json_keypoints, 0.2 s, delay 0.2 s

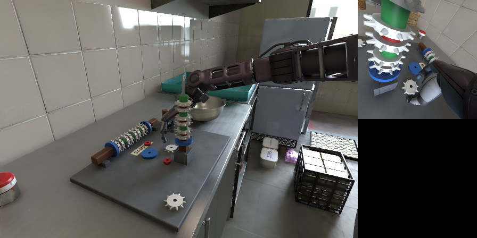R 553 -224 54, -19 15 -97, 60 80 0, 29, tips 12 11 105, 12 68 105, 6 36 62, -9 34 56, -18 33 50. Base. Camera 156 186 372, 62 -68 -40, -74 -67 -1
{"arm": {"points": [576.6, -241.5, 170.6, 538.8, -243.6, 54.1, 567.9, -204.4, 54.2], "thumb": [12.2, 10.7, 104.5], "index": [12.5, 68.1, 105.4], "middle": [5.6, 36.1, 62.0], "ring": [-8.7, 34.3, 55.6], "little": [-18.1, 33.1, 50.2]}, "base": [0.0, 0.0, 0.000]}

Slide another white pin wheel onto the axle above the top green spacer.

{"arm": {"points": [578.4, -235.4, 157.6, 540.5, -237.6, 41.2, 569.8, -198.2, 41.2], "thumb": [12.3, 10.8, 104.6], "middle": [5.6, 36.4, 61.4], "ring": [-8.7, 34.2, 55.1], "little": [-17.8, 32.8, 49.8]}, "base": [0.0, -0.2, 0.000]}
